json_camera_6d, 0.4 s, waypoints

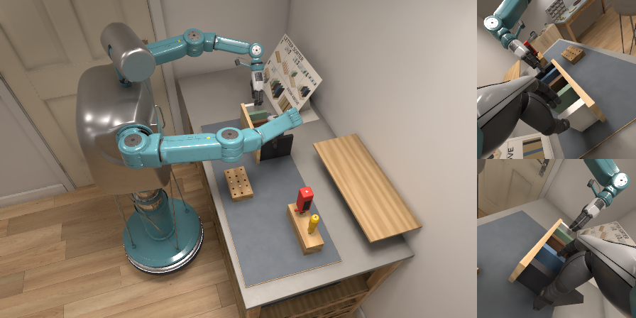R 140 -100 1442, -9 65 76, -26 -75 61, 67, tips 15 -11 123, 15 100 126, 6 44 75. L 79 -284 1590, -6 64 77, -26 -75 60, 36, tips 15 -22 124, 21 -72 125, 4 -73 125. Base. Camera 1219, 0 -63 -78
{"right": {"position": [0.140, -0.100, 1.442], "rotation": [-0.963, 0.142, -0.230, -0.256, -0.749, 0.611], "gripper": 0.067, "thumb": [0.015, -0.011, 0.123], "index": [0.015, 0.100, 0.126], "middle": [0.006, 0.044, 0.075]}, "left": {"position": [0.079, -0.284, 1.590], "rotation": [-0.964, 0.162, -0.210, -0.258, -0.753, 0.605], "gripper": 0.036, "thumb": [0.015, -0.022, 0.124], "index": [0.021, -0.072, 0.125], "middle": [0.004, -0.073, 0.125]}, "base": [0.000, 0.000, 0.000]}

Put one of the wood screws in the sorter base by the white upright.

{"right": {"position": [0.113, -0.085, 1.430], "rotation": [-0.963, 0.147, -0.226, -0.258, -0.745, 0.615], "gripper": 0.044, "thumb": [0.015, 0.003, 0.125], "index": [0.016, 0.081, 0.112], "middle": [0.006, 0.044, 0.075]}, "left": {"position": [0.061, -0.279, 1.589], "rotation": [-0.957, 0.287, -0.052, -0.259, -0.756, 0.602], "gripper": 0.036, "thumb": [0.015, -0.022, 0.124], "index": [0.021, -0.073, 0.125], "middle": [0.004, -0.073, 0.125]}, "base": [0.000, 0.000, 0.000]}
